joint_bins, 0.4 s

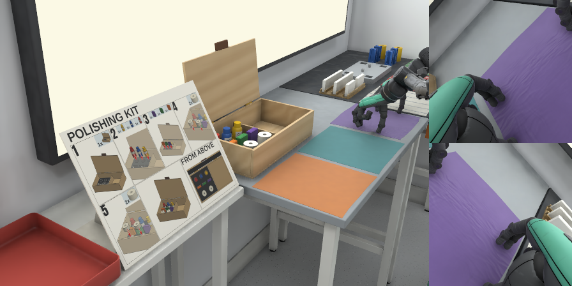R joints 48 43 -59 113 29 -71 48, 505 -99 815, 1 0 -100, 98 22 1, 60, tips 15 10 125, 23 85 126, 6 86 125, -10 40 63, -21 39 57. L joints 75 49 -89 113 37 -60 63, 507 105 815, 1 0 -100, -97 23 -1, 57, tips 15 -13 125, 24 -85 126, 6 -84 124, -9 -40 63, -21 -39 57. Torso joints 235. Base. Camera 86 1621 1439, 52 -75 -42, -82 -57 0

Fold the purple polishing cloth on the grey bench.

128 128 128 129 128 128 128 189 128 116 127 129 131 127 128 132 128 128 128 129 127 128 130 128 128 128 129 128 128 128 192 128 146 128 128 123 128 128 124 129 127 127 130 128 128 130 128 128 128 128
